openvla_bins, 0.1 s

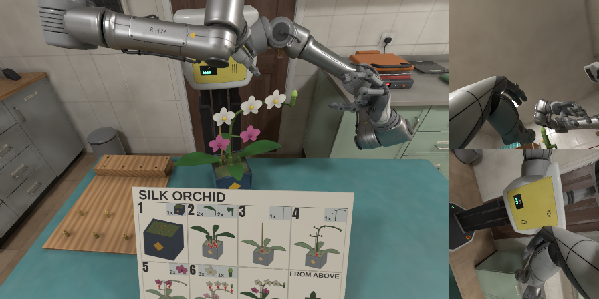R 86 -235 666, 62 49 61, -26 -61 75, 14, tips 15 29 134, 16 72 136, 6 47 80, -11 44 71. L 306 -151 588, -100 -7 -1, -5 66 75, 61, tips 12 -12 134, 25 -90 135, 7 -89 135, -11 -44 72. Base. Camera 593, -5 -77 -63

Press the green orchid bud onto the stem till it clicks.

done
